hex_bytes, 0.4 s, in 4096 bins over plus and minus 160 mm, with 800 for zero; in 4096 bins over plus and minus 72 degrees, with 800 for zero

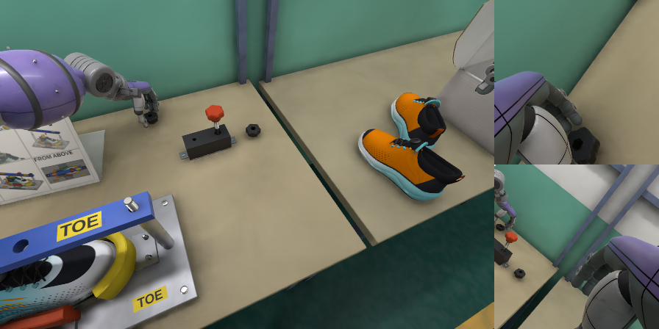R 312 175 208, -20 94 28, -54 -34 77, 55, tips 15 12 125, 21 82 126, 4 82 126, -13 82 122. L -289 463 513, 0 100 0, -13 0 -99, 54, tips 15 -10 125, 21 -79 125, 4 -79 125, -12 -81 122. Base. Head 0 54. Camera 491, 0 81 58, 100 0 0

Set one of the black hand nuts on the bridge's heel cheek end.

8008008008008008006C8800800800800800800800800800800800800802806848800800800C5980076D80080087680280080880280086C801800800800800800
